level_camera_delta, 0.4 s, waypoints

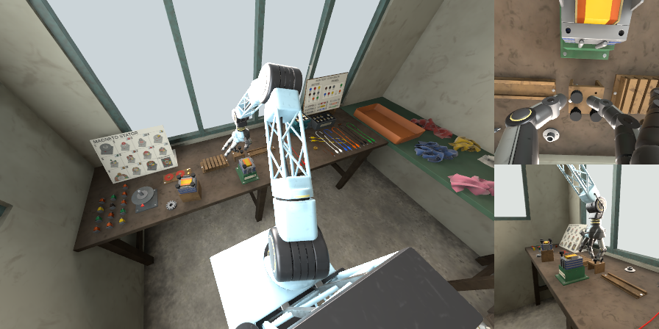R -39 820 852, 0 100 0, -93 0 -36, 36, tips 0 -30 176, 30 124 157, 0 29 178, -30 124 157. Camera 925, 0 76 65, 100 0 0

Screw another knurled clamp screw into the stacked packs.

R500514499499500499499t500500500i500500501m500499500r500500500
